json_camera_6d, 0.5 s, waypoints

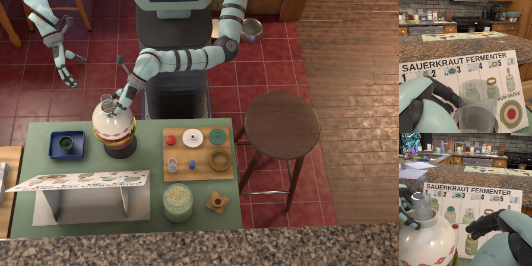R -404 -205 1329, 62 47 63, -19 87 -46, 81, tips 12 -10 103, 17 89 104, 3 89 105. L -297 -85 1313, -75 34 58, -5 -89 45, 34, tips 13 -7 105, 13 -68 105, 5 -38 52. Base. Camera 1432, 4 -45 -89
{"right": {"position": [-0.404, -0.205, 1.329], "rotation": [0.765, -0.161, -0.624, -0.191, 0.868, -0.458], "gripper": 0.081, "thumb": [0.012, -0.010, 0.103], "index": [0.017, 0.089, 0.104], "middle": [0.003, 0.089, 0.105]}, "left": {"position": [-0.297, -0.085, 1.313], "rotation": [-0.665, -0.309, -0.680, -0.050, -0.890, 0.453], "gripper": 0.034, "thumb": [0.013, -0.007, 0.105], "index": [0.013, -0.068, 0.105], "middle": [0.005, -0.038, 0.052]}, "base": [0.000, 0.000, 0.000]}

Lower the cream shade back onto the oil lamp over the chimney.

{"right": {"position": [-0.404, -0.205, 1.329], "rotation": [0.765, -0.160, -0.624, -0.191, 0.868, -0.458], "gripper": 0.081, "thumb": [0.013, -0.011, 0.103], "index": [0.017, 0.089, 0.104], "middle": [0.004, 0.089, 0.105]}, "left": {"position": [-0.296, -0.084, 1.316], "rotation": [-0.665, -0.309, -0.680, -0.051, -0.890, 0.453], "gripper": 0.018, "thumb": [0.016, -0.036, 0.100], "index": [0.015, -0.040, 0.098], "middle": [0.005, -0.038, 0.052]}, "base": [0.000, 0.000, 0.000]}
